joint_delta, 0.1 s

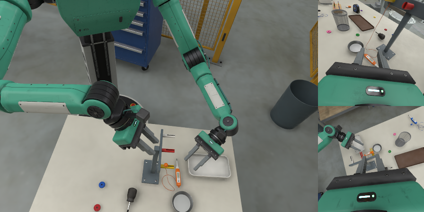R joints 73 28 -68 91 -110 62 8, 719 -23 1177, 41 51 -75, 77 -64 -1, 28. L joints 38 19 -24 58 93 -66 100, 746 147 961, 27 -88 -40, -95 -30 0, 40. Torso joints 796. Base. Camera 975 -173 1752, -53 31 -79, 41 91 9

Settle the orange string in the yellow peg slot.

done
